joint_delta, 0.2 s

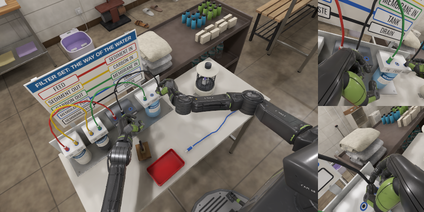R joints 74 12 -73 79 6 -82 148, 697 -33 196, 79 39 -48, 44 -90 0, 0, tips 18 35 106, 20 50 107, 7 45 62, -10 43 56, -22 42 51. L joints 83 57 -85 98 80 -24 76, 597 145 204, 16 -84 -51, -98 -18 -1, 8, tips 18 -30 106, 18 -64 108, 6 -43 74, -10 -40 66, -22 -39 59. Torso joints 356. Base. Camera 151 310 947, 49 -30 -82, -61 -79 -7

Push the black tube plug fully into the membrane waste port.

R501500478489516504507501t503526483i505478481m500500500r500500500l500500500 L500498500497504499497500t500500500i500500500m500500500r500500499l501500500 B500500500
